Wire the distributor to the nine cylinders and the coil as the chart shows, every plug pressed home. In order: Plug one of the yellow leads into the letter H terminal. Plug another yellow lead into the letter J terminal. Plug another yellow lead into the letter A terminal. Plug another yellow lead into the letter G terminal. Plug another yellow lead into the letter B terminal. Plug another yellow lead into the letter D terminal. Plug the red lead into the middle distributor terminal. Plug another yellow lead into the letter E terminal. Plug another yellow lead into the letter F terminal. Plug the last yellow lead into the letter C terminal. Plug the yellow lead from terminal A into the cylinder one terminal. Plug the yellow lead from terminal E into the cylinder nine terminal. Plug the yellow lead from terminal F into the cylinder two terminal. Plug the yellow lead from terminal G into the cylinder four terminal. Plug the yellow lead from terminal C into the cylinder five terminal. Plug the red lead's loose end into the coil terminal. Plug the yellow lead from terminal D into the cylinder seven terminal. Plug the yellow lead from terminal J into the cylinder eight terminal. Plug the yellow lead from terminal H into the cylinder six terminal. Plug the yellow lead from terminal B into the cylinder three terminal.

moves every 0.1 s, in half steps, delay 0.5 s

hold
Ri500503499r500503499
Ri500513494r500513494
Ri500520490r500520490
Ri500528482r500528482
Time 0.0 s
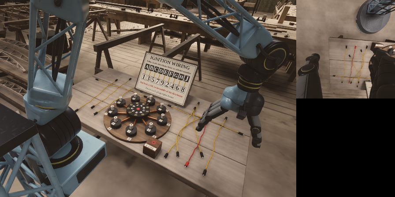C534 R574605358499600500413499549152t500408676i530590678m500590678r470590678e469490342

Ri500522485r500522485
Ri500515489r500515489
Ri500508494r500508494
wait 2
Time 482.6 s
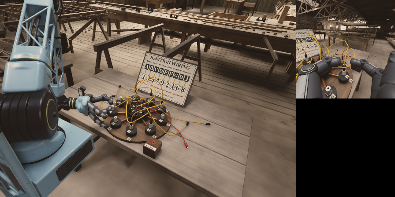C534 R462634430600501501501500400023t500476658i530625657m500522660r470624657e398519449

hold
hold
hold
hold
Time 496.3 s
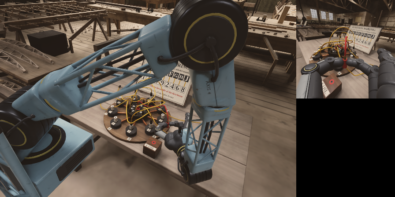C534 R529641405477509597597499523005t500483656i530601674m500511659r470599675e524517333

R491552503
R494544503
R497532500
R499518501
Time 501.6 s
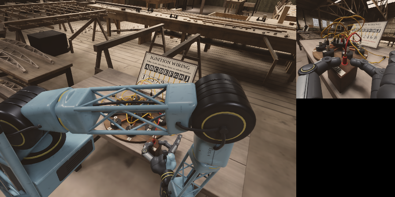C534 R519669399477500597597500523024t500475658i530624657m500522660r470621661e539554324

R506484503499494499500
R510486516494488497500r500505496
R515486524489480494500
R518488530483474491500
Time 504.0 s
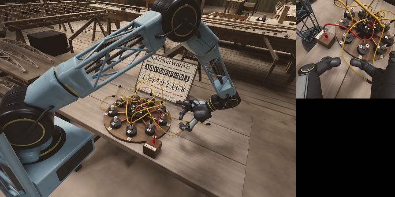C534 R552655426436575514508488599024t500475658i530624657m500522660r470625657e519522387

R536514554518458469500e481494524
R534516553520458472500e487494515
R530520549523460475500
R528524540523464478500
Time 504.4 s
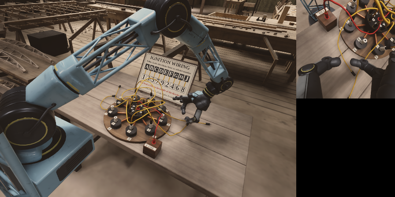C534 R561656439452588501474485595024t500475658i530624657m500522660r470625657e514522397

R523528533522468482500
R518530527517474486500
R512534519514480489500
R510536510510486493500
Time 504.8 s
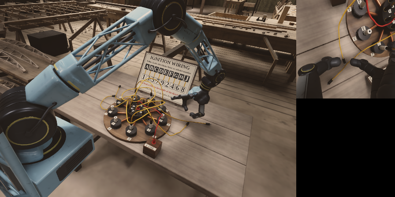C534 R569659451471596501442482580024t500475658i530624657m500522660r470625657e511522402

R504536504507492496500
R501534501504498499500
R499528501
R500522500
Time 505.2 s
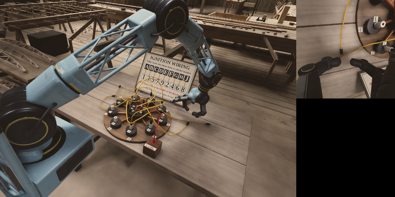C534 R574665458481598509424480562024t500475658i530624657m500522660r470625657e513523401

R500516500
R500508500
R500504500
hold
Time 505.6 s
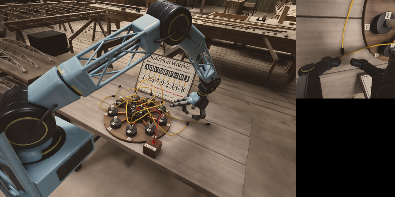C534 R575673459483598512421479557024t500475658i530624657m500522660r470625657e516528400

hold
hold
R497512497
R496526496499498501500
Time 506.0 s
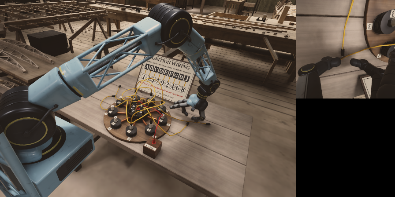C534 R575676459483598512421479557024t500475658i530624657m500522660r470625657e517530400

R493540493497496503500
R490544493497496503500
R492544494
R497540497497500500500
R499534499
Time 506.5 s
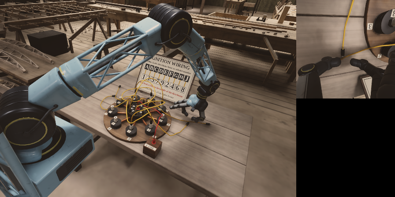C534 R575677459483598512421479557024t500475658i530624657m500522660r470625657e518531400

R500524500500500500500
R500512500
hold
hold
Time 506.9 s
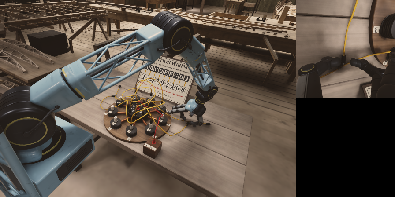C534 R574686458481598510420479556024t500475658i530624657m500522660r470625657e520537402

Rt500498502
Rt500500502m500498500
Rt500504501m500495500
Rm500495500
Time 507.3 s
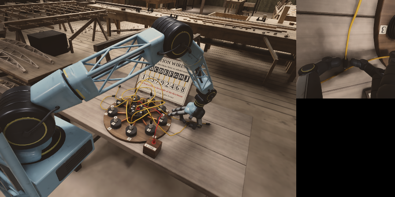C534 R574690457482598509420480556022t500477657i530624657m500522660r470625657e521540403

R496510501t500504501m500495500
Rm500495500
Rt500503501m500495500
Rt500504501m500495500
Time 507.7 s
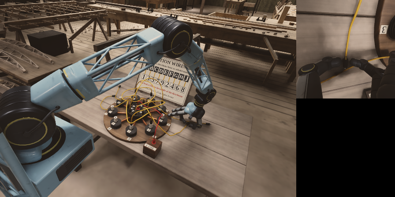C534 R574690457483598509420481556021t500477657i530624657m500521660r470625657e520539403

Rm500495500
Rt500499500m500499499
Rt500501499i500498502m500495497r500498502
Rt500502499i500496504m500494497r500496503
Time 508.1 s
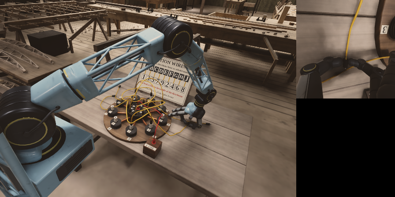C534 R574690457483598509420481556012t500480657i530624657m500515660r470625657e521539403

Ri500495505
R496506501i500497503r500497502
R496504501i500499501r500497503
Rr500497503
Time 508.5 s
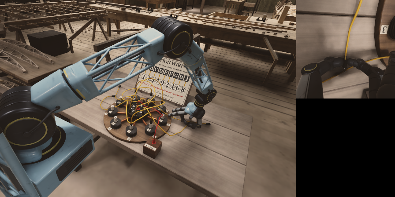C534 R574690457482598509420480556008t500482657i530624657m500513660r470625657e521540403

R496498501e497498503
R497492503r500499500
R499476501
R500458497t500504499m500495498r500499500
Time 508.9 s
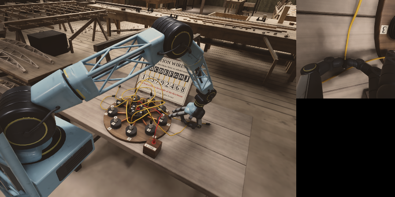C534 R574690457482598509420480556007t500481657i530620662m500512660r470620660e521540403

R499440496
R496430499t500505498i500499501m500493497r500497502
R494420497
R492410494t500506497i500498501m500491495r500497503
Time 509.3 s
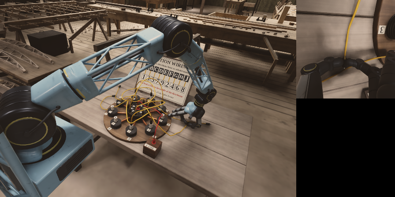C534 R573689458481598509420479556007t500481657i530620661m500511660r470617663e520539403

R482400493
R473392490t500507496i500499501m500489494r500497502e454420481
R463386485i500495504r500497502e447416479
R459384484499498501500t500508496i500494504m500488493r500497502
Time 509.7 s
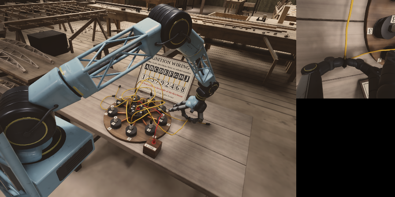C534 R573676457481598509420479556006t500482658i530620661m500512660r470616663e517531401

R459386484499490501500t500509496i500497502m500487493
R459390484499480501500i500498501m500486492r500498501
R455400488499466501500t500509495i500496502r500498501
R451414489499456501500t500510495i500495503m500485491r500498501
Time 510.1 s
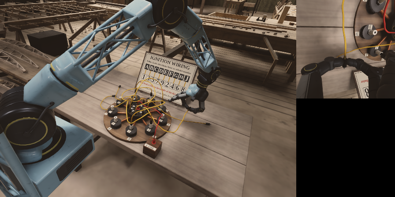C534 R569654455482598510420479556006t500482658i530619662m500512660r470613666e510515397

R444426493497446503500t500510494i500496503m500484490r500498501
R439436495497440503500
R436440497497436503500t500511493i500497502m500483489r500497502
R436442497496434501500
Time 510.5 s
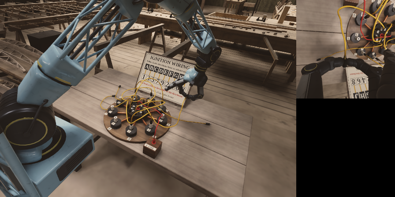C534 R560630452481598508414480548006t500482658i530613666m500512661r470610668e498498390

R439446497493432498500t500512493m500481488r500497502
R441448499489432497500i500498501
R441448499483432494500t500513492i500498501m500480487r500497502
R442450500482434490500
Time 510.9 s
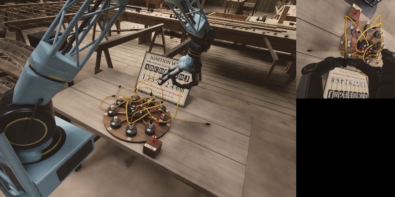C534 R548614450480598499403480510006t500483658i530609669m500512661r470608669e489488385

R442454500480436486500i500497501m500479486r500497501
R441458502481438480500
R439468503481442477500t500514491i500497502m500477485r500498501
R435476507482444473500
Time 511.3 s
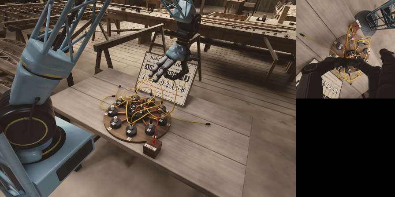C534 R535603449485598485409481463006t500483658i530605671m500512661r470605671e479481382

R432484513484448469500t500515490i500497502m500476484r500498502
R428490514485454467500
R426496516488462464500t500516490i500497501m500475483r500497502
R430498517489468463500
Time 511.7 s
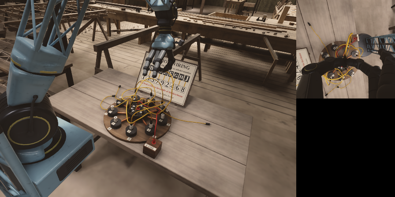C534 R523593449508595470433483428006t500483658i530602672m500512661r470602672e466474382

R436500514492476466500t500517489i500498501m500474482r500498501
R442500512492484469500i500498501m500473481
R449500510495492472500
R457500511496496476500t500518488i500498501r500498501
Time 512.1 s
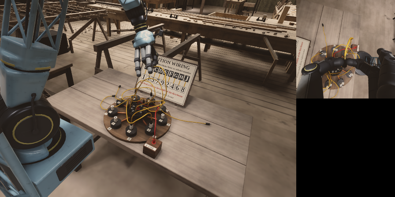C534 R509590451540586469459486410006t500483658i530600674m500512661r470600674e451469381

R476500507497498486500
hold
hold
hold
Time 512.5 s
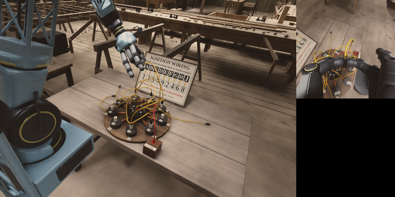C534 R497589454564572472471489405006t500483658i530597675m500512661r470599675e441467383

hold
R483502503497500491500
R467504506496500482500
R454508513496498476500
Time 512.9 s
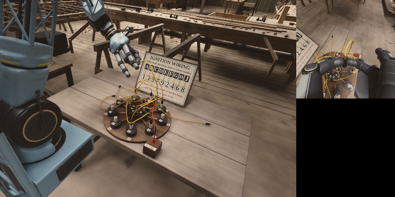C534 R493589456571565473472490405006t500483658i530596676m500512661r470597676e439468387

R450514515495498472500
R445524515495498466500
R439534520494498462500
R436542523494498462500
